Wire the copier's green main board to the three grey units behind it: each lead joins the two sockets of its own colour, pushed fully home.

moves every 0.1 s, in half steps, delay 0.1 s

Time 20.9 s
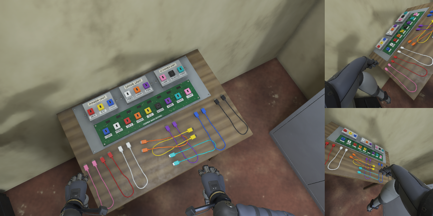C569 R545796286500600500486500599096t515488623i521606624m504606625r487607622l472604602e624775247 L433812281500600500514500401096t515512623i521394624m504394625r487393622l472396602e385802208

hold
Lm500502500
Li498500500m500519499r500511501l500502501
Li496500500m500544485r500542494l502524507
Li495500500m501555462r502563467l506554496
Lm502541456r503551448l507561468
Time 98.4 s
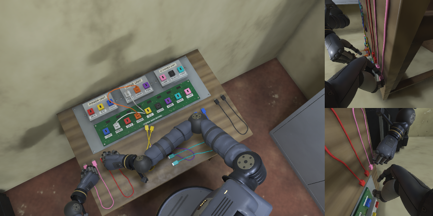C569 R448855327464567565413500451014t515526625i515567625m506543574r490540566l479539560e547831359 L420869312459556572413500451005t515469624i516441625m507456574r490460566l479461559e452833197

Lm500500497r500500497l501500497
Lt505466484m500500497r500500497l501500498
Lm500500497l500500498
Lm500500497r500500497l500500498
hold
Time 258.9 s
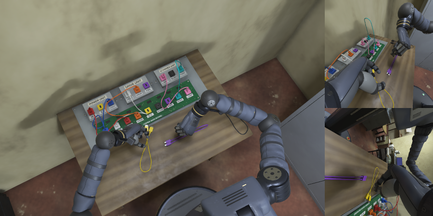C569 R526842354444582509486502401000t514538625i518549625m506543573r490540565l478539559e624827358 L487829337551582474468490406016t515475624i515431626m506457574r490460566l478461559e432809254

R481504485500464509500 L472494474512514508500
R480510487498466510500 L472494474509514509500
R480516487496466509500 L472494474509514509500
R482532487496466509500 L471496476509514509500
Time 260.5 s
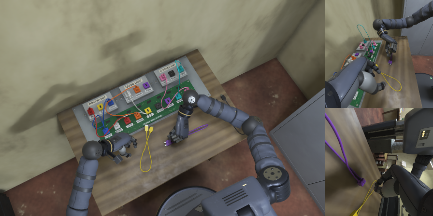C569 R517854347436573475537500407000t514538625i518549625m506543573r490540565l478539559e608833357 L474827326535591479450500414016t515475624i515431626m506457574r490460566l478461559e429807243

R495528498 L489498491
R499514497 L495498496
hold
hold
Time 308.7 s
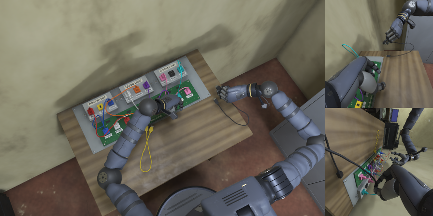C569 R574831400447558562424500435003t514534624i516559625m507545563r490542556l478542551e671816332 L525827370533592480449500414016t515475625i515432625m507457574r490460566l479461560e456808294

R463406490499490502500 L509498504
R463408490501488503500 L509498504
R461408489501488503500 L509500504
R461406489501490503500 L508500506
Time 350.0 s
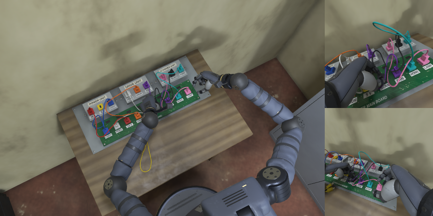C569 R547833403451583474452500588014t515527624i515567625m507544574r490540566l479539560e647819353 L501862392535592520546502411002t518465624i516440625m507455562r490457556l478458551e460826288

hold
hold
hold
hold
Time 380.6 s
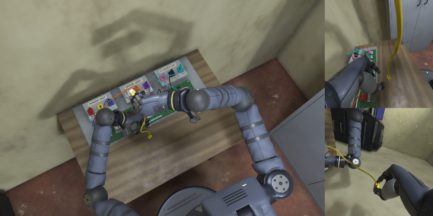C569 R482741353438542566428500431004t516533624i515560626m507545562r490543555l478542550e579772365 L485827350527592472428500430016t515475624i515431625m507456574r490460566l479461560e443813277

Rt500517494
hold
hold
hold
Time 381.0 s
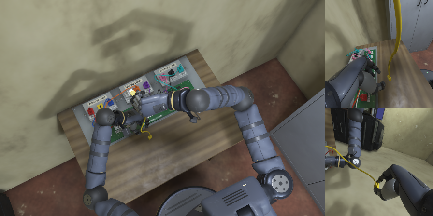C569 R482741353438542566428500431004t514534624i515560626m507545562r490543555l478542550e579772365 L485827350527592472428500430016t515475624i515431625m507456574r490460566l479461560e443813277

hold
hold
L509510495501498498500
L518522493501496498500
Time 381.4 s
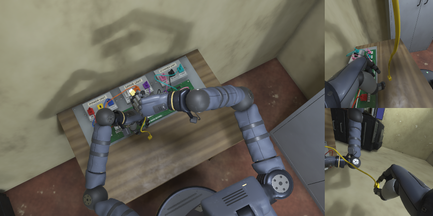C569 R482741353438542566428500431004t514534624i515560626m507545562r490543555l478542550e579772365 L486827350527592472428500430016t515475624i515431625m507456574r490460566l479461560e443813277

L521528492501494498500
L519526491501494498500
L511516494
hold
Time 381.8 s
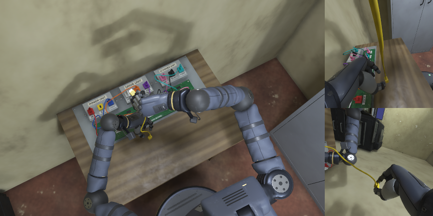C569 R482741353438542566428500431004t514534624i515560626m507545562r490543555l478542550e579772365 L490833348529592473431501428016t515475624i515431625m507456574r490460566l479461560e443817273

hold
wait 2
L503508497
L507518494
L510528491498502499500
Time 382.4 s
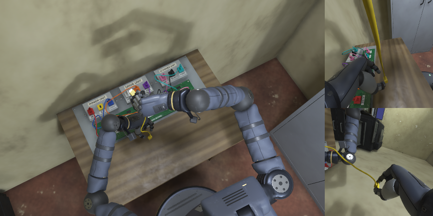C569 R482741353438542566428500431004t514534624i515560626m507545562r490543555l478542550e579772365 L491834348530592473431501428016t515475624i515431625m507456574r490460566l479461560e443818273

Rt503517494 L513534490
L510528491
L505518494
hold
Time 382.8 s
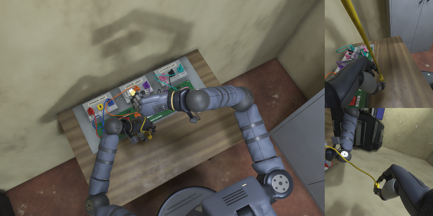C569 R482741353438542566428500431004t515533624i515560626m507545562r490543555l478542550e579772365 L493840346530591472430501428016t515475624i515431625m507456574r490460566l479461560e444822271

hold
L500500500t500497500i500504500
Lt500496500
Lt500496500i500505500
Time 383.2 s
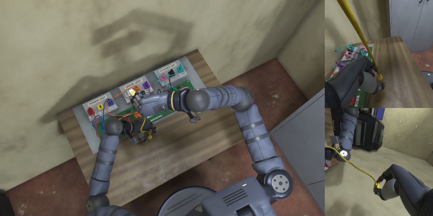C569 R482741353438542566428500431004t515533624i515560626m507545562r490543555l478542550e579772365 L493841346530591472431501428013t515473624i515433625m507456574r490460566l479461560e444822270

Lt500496500i500505500
Lt500497500i500505500
Lt500497500i501505500
Lt500496500i501505500
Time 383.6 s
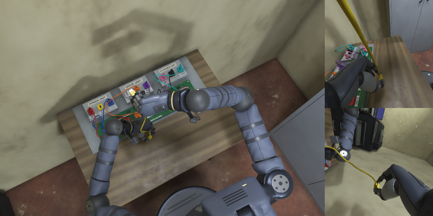C569 R482741353438542566428500431004t515533624i515560626m507545562r490543555l478542550e579772365 L493841346530591472431501428006t515469624i515438626m507456574r490460566l479461560e444822270

Lt500494498i501507498
Lt502480493i503519492m500500497r500500497l500500498
Lt504469486i506530484
Lt504466484i506532483m500500497r500500497l501500497
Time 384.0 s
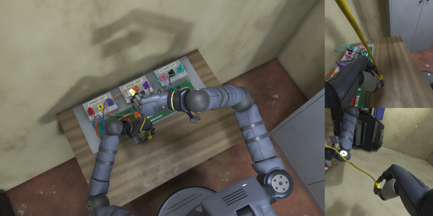C569 R482741353438542566428500431004t515533624i515560626m507545562r490543555l478542550e579772365 L493841346530591472431501428004t515467624i516441625m507456573r490460565l479460559e444822270

Lt504465484i507532483m500500497r500500497
Lt504466484m500500497r500500497l501500498
Lm500500497r500500497l500500498
Lm500500497r500500497l500500498
hold
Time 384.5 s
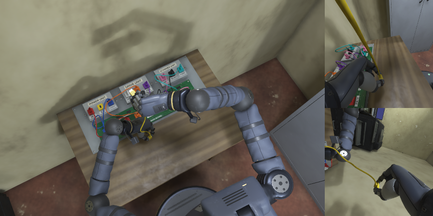C569 R482741353438542566428500431004t515533624i515560626m507545562r490543555l478542550e579772365 L493841346530591472431501428003t515467624i516441625m507456568r490460560l479460555e444822270

R500504500496498500500 L498496504500498500500m500500497r500499497l500499498
R501510503490498498500 L493492506500494500500
R501518507483498494500 L488488508500490500500t505466484m500500497l500499498
R503526508475496493500 L482484512500488500500
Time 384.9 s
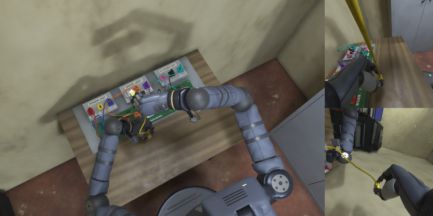C569 R483743353438547563428498430004t515533624i515560626m507545562r490543555l478542550e579773365 L492840347531591473433501426003t515467624i516441625m507456565r490459557l479459553e444822270

R502532510468496492500 L476480514500484500500m500499498r499499499l500499498
R501534512467496492500 L476478515500482500500
R501534512465498489500 L476476515500482500500e486482496
R501536512466498487500 L476476515500482500500r500498499
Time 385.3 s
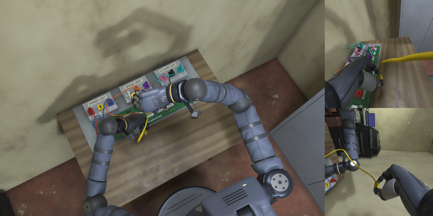C569 R483751355439564548430485430004t515533624i515560626m507545562r490543555l478542550e579778366 L487836350534591477442501418003t515467624i516441625m507455563r490458556l478458551e442820270

R500536511466498487500 L474476515500482500500
R500536511466500487500 L476476515502482501500
R501536512467502485500 L476478515502482501500
R501538512468504484500 L476476515500482500500
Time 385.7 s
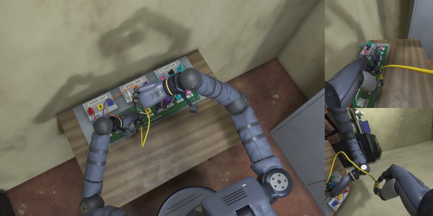C569 R483760357447580528428475435004t515533624i515560626m507545562r490543555l478542550e578783365 L481830354536592483454501411003t515467624i516441625m507455563r490457556l478458551e440816269

R501538512468504484500 L476476515499482502500
R501538512470506484500 L476478515499482502500
R501538512471508483500 L476478515500482500500
R500538511471508483500 L476476515500482500500
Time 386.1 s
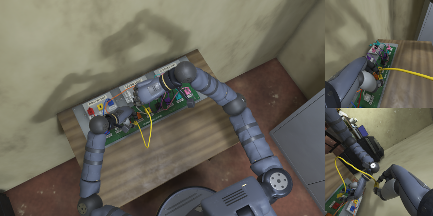C569 R484769359458590509422470445004t515533624i515560626m507545562r490543555l478542550e577787365 L476825357538592487467500406003t515467624i516441625m507455563r490457556l478458551e439813269

R500538511471510481500 L476476515500482500500
R500538511473512481500 L476478515500482500500
R500538511473514481500 L476478515502482501500
R500540511473516481500 L476476515502482501500
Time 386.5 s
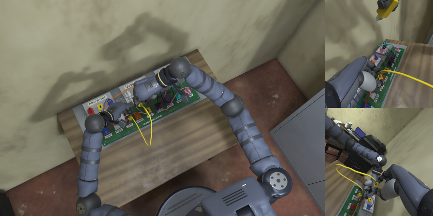C569 R484778360472596492414471458004t515533624i515560626m507545562r490543555l478542550e575789364 L470820361540592493481501402003t515467624i516441625m507455563r490457556l478458551e438810269

R500540511476520480500 L476476515499482502500
R501540512478520481500e508512501 L477476516500482500500
R501538512479522484500e514512504 L478478514500482500500
R501538512481524485500 L476476514500482500500
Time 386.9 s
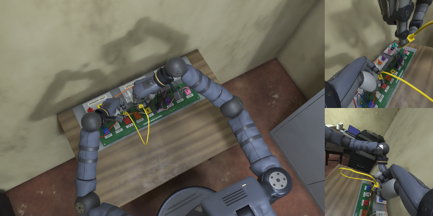C569 R485787362484596477405478477004t515533624i515560626m507545562r490543555l478542550e576792364 L465815365540592498495501400003t515467624i516441625m507455563r490457556l478458551e437807270

R502540510483526484500 L476476515499482502500
R502540510482528486500 L476476515499482502500
R502540510484530486500 L476478515502482501500
R503540508486530487500 L477478516502482501500
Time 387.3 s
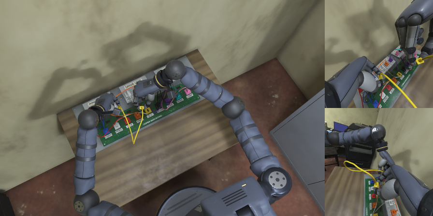C569 R485796364489593466401488500004t515533624i515560626m507545562r490543555l478542550e578796365 L459810368539592504509500400003t515467624i516441625m507455563r490457556l478458551e437804272

R503540508487532490500 L475478517500482500500
R505540509488532492500 L470480519500482500500
R505538509489532495500 L460486526500482500500
R505540509491534496500 L449494536499482502500
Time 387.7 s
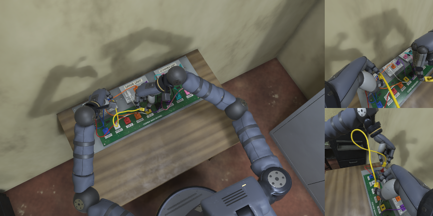C569 R486804366486590460403496525004t515533624i515560626m507545562r490543555l478542550e583802366 L453805373538592510522501403003t515467624i516441625m507455563r490457556l478458551e437800274

R503540508493534497500 L436504546501482503500
R505540509493534497500 L428514549502482501500e516478529
R506540507494536499500 L437532542500482500500t506466483
R506540507495536502500 L453550532500482500500
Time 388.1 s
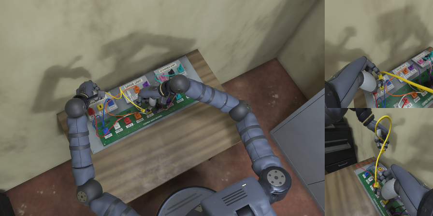C569 R486813368477588459413501550004t515533624i515560626m507545562r490543555l478542550e588808366 L438807383537592514535501407003t515467624i516441625m507455563r490457556l478458551e440796280

R505540504495534502500 L472570518502484501500
R504540506495536502500 L485584509501484503500
R504542506496536505500 L490592502501488503500
R506540505497534507500 L495592502502494501500
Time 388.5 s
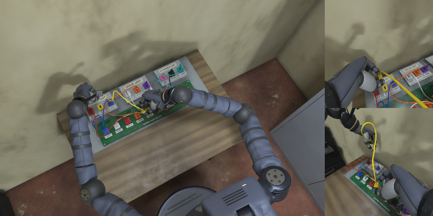C569 R487822370465586464430502572004t515533624i515560626m507545562r490543555l478542550e594815365 L432824387534592519546501411003t516466624i516441625m507455563r490457556l478458551e442801281

R506538505499532508500 L496590505
R505538504499528506500 L496586505
R504538506498520504500 L497572503
R502534505498512504500e511518494 L497556501e505516498
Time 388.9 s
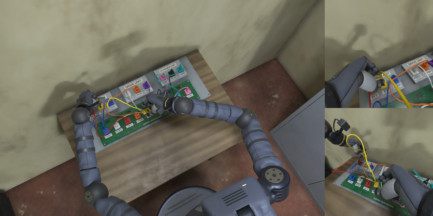C569 R488831371453584472448500586004t515533624i515560626m507545562r490543555l478542550e598823362 L431843387534592520548501412003t516466624i516441625m507455563r490457556l478458551e444811279

R503524503499506502500 L500534500
R503514503 L501518498
hold
Rt503517494 L500500500
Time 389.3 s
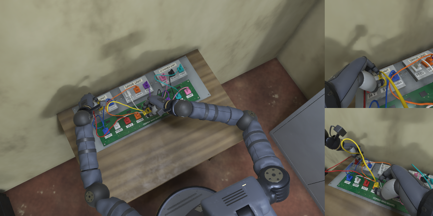C569 R488836372451583473452500588004t515533624i515560626m507545562r490543555l478542550e600825361 L431850387534592520548501412003t516466624i516441625m507455563r490457556l478458551e444814279

hold
hold
hold
hold
L500508500
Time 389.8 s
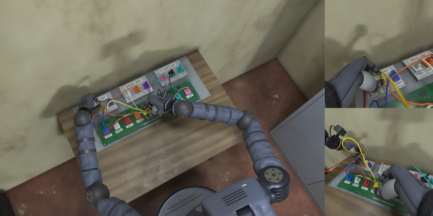C569 R488836372451583473452500588004t515533624i515560626m507545562r490543555l478542550e600825361 L431850388534592520548501412003t516466624i516441625m507455563r490457556l478458551e444814279

L500516500502498501500
L500518500504498502500t503466484i507534482
L499514497
L499512497502500501500
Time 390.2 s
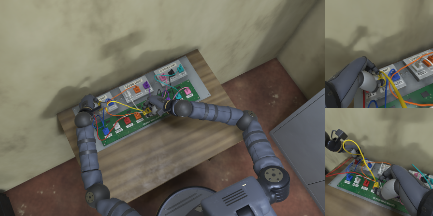C569 R488836372451583473452500588004t515533624i515560626m507545562r490543555l478542550e600825361 L431853388533592521549503413003t516466624i516441625m507455563r490457556l478458551e445815278

L499512497
L501512498
L501514498
hold
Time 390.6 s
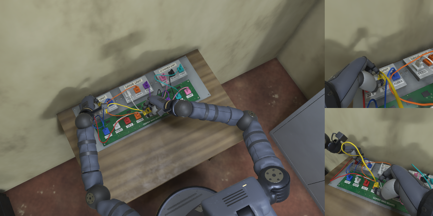C569 R488836372451583473452500588004t515533624i515560626m507545562r490543555l478542550e600825361 L431854387532592523549505413003t515466624i516441625m507455563r490457556l478458551e445816277

hold
hold
hold
hold
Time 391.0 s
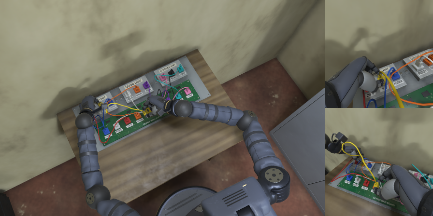C569 R488836372451583473452500588004t515533624i515560626m507545562r490543555l478542550e600825361 L431854387532592523549505413003t515466624i516441625m507455563r490457556l478458551e445817277

L497516497497498497500
L497522497
L500526496495498496500
L498530495495498496500
